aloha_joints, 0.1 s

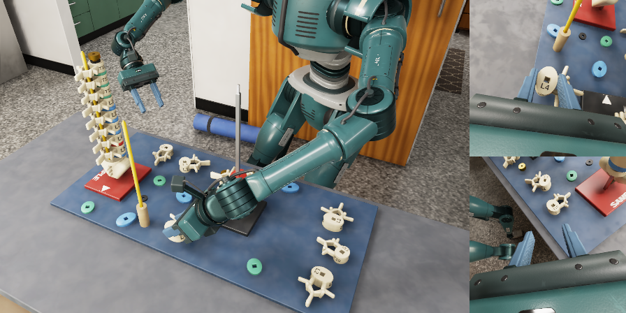R joints 79 58 -100 88 -46 55 -83, 480 -202 118, 0 72 -69, 100 1 0, 48. L joints 74 39 -95 52 -44 48 -75, 641 229 79, 33 -63 -70, -89 -46 0, 34. Torso joints 383. Base. Camera 862 756 701, -46 -64 -61, -81 59 0
[1.290, 0.678, -1.658, 0.906, -0.766, 0.830, -1.307, 0.31, 1.385, 1.009, -1.739, 1.529, -0.807, 0.960, -1.446, 0.44, 0.383, 0.000, 0.000, 0.000]

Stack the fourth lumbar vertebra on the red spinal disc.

[1.437, 0.754, -1.753, 1.065, -0.795, 0.764, -1.103, 0.23, 1.386, 1.010, -1.739, 1.530, -0.808, 0.960, -1.445, 0.44, 0.382, 0.000, 0.000, 0.000]
